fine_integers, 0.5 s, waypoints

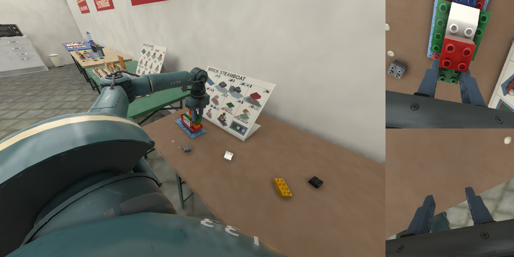R 320 -365 883, 0 0 -100, -30 -95 0, 48. L 471 448 871, -1 0 -100, 99 -13 -1, 31. Base. Head 47 40. Camera 87 63 1257, 52 56 -64, 74 -68 0
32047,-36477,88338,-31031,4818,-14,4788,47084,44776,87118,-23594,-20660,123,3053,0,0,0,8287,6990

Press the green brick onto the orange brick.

32060,-36457,88348,-31031,4819,-14,4788,47122,45209,86317,-23603,-20674,-38,2053,1,-5,-2,8287,6991
